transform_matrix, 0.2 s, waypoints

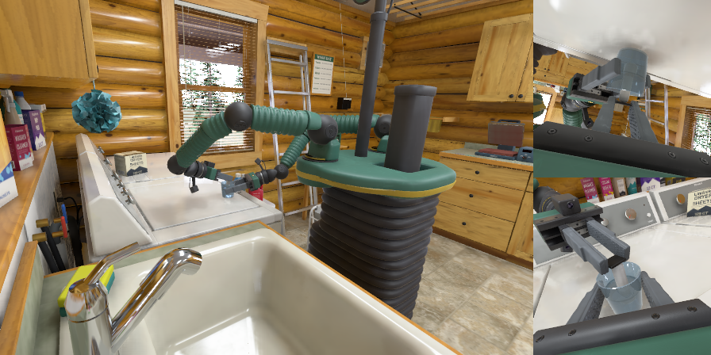R 412 412 38, 32 91 -27, 94 -34 0, 61. L 409 413 91, 26 -89 -36, 96 28 0, 25. Base. Camera -641 917 423, 79 -54 -27, -55 -83 4
right matrix: 0.095 0.942 0.323 0.412 0.255 -0.337 0.906 0.412 0.962 -0.003 -0.272 0.038; gripper: 0.061
left matrix: -0.101 0.960 0.261 0.409 0.350 0.280 -0.894 0.413 -0.931 0.001 -0.364 0.091; gripper: 0.025
base: 0.000 0.000 0.000

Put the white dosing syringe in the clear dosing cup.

right matrix: 0.098 0.942 0.321 0.411 0.261 -0.336 0.905 0.413 0.960 -0.005 -0.278 0.035; gripper: 0.058
left matrix: -0.102 0.960 0.262 0.410 0.352 0.281 -0.893 0.413 -0.931 0.001 -0.366 0.079; gripper: 0.023
base: 0.001 0.000 -0.001
